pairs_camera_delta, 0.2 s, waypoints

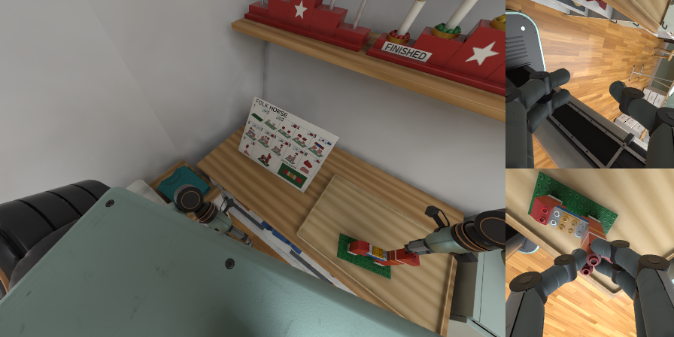R 473 234 495, 2 55 84, 99 -12 6, 4, tips 0 -11 145, 12 10 146, -12 12 147. L -31 240 555, 63 68 37, 62 -14 -77, 39, tips 0 29 146, 12 -28 147, -12 -28 147. Base. Camera 752, 0 -54 -84

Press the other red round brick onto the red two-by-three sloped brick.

R: position x=-1 y=+4 z=-1 rotation rx=+0.0 ry=+0.3 rz=-0.2 grip=-4 thumb thumb_x=+0 thumb_y=+9 thumb_z=-4 index index_x=+0 index_y=-7 index_z=-3 middle middle_x=+0 middle_y=-10 middle_z=-4 | L: position x=+0 y=+0 z=+0 grip=-1 thumb thumb_x=+0 thumb_y=+0 thumb_z=+0 index index_x=+0 index_y=+0 index_z=-1 middle middle_x=+0 middle_y=+0 middle_z=-1 | base forward=+0 left=+0 turn_left=+0.0
